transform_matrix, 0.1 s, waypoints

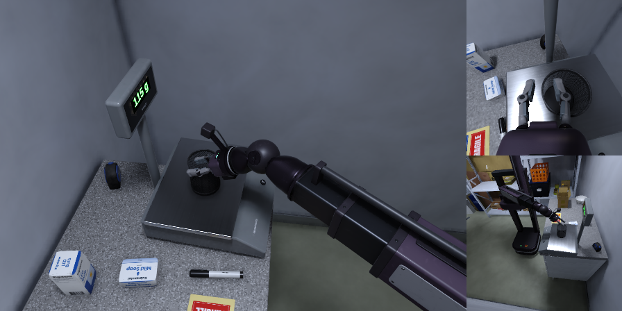R 469 661 214, 22 83 -51, 97 -25 0, 30. Camera -65 496 830, 68 9 -72, 13 -99 -1
matrix: 0.130 0.968 0.216 0.469 0.495 -0.252 0.831 0.661 0.859 -0.001 -0.512 0.214; gripper: 0.030

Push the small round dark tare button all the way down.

matrix: 0.096 0.972 0.215 0.478 0.400 -0.235 0.886 0.640 0.911 0.001 -0.412 0.233
